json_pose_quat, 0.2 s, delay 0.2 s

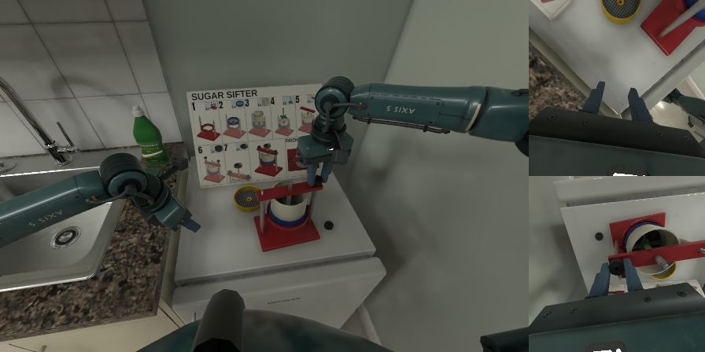R 491 -202 1042, 0 -1 -100, -15 99 -1, 25. L 462 121 974, 20 -28 -94, -81 -59 0, 42. Base. Head -8 43. Camera 111 -12 1428, 72 -11 -68, -15 -99 0
{"right": {"position": [0.491, -0.202, 1.042], "rotation": [0.001, -0.073, 0.997, -0.003], "gripper": 0.025}, "left": {"position": [0.462, 0.121, 0.974], "rotation": [0.080, 0.877, -0.448, 0.155], "gripper": 0.042}, "base": [0.000, 0.000, 0.000], "head": [-0.148, 0.751]}

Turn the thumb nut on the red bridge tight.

{"right": {"rotation": [0.002, 0.340, 0.941, -0.003], "gripper": 0.022}}
